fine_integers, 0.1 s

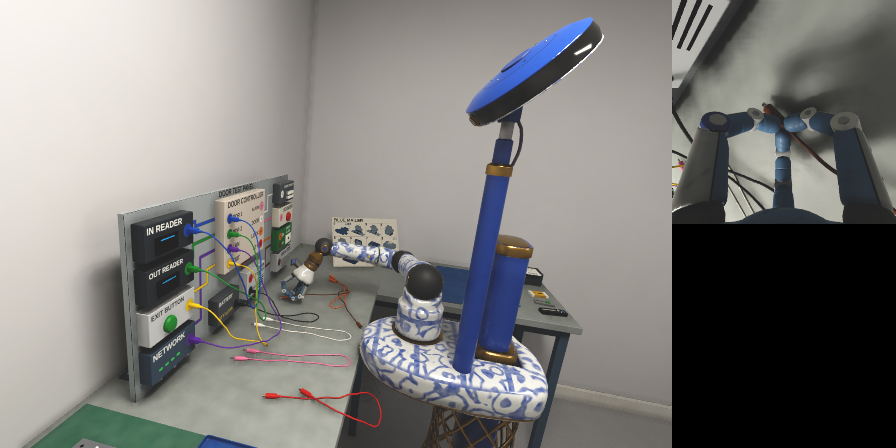R 563 -205 17, 47 24 -85, -76 -38 -53, 5, tips 0 -13 130, 9 3 133, -9 4 133. Base. Camera 137 1055 663, 19 -95 -24, -97 -22 8
56318,-20463,1675,-22428,13909,-3845,544,0,-1288,13029,927,346,13260,-868,359,13266,0,0,0

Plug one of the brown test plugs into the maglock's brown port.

56344,-20459,3155,-22430,13907,-3834,0,0,-1090,12937,76,46,12709,-18,6,12715,0,-9,-3
